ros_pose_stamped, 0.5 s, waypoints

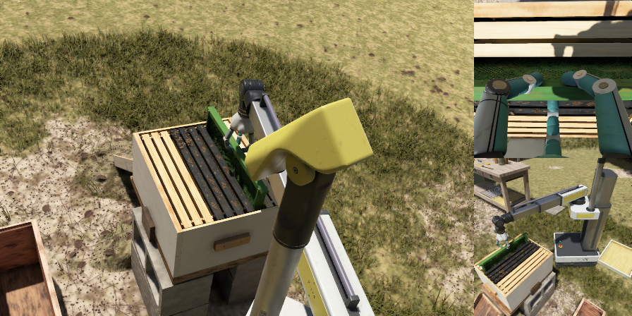R 744 535 750, -2 4 -100, -95 -32 0, 34, tips 0 -24 146, 21 11 146, -23 13 147. Camera -570 116 1894, 72 23 -66, 41 -90 14
pose: {position: {x: 0.7440, y: 0.5351, z: 0.7499}, orientation: {x: -0.812, y: 0.583, z: 0.018, w: 0.011}}
gripper: {position: 0.0336}
thumb: {thumb_x: 0.0000, thumb_y: -0.0241, thumb_z: 0.1459}
index: {index_x: 0.0210, index_y: 0.0107, index_z: 0.1456}
middle: {middle_x: -0.0231, middle_y: 0.0135, middle_z: 0.1467}

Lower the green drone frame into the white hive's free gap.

pose: {position: {x: 0.7439, y: 0.5350, z: 0.7533}, orientation: {x: -0.813, y: 0.577, z: 0.012, w: 0.078}}
gripper: {position: 0.0184}
thumb: {thumb_x: 0.0000, thumb_y: -0.0197, thumb_z: 0.1442}
index: {index_x: 0.0153, index_y: 0.0086, index_z: 0.1432}
middle: {middle_x: -0.0150, middle_y: 0.0079, middle_z: 0.1432}
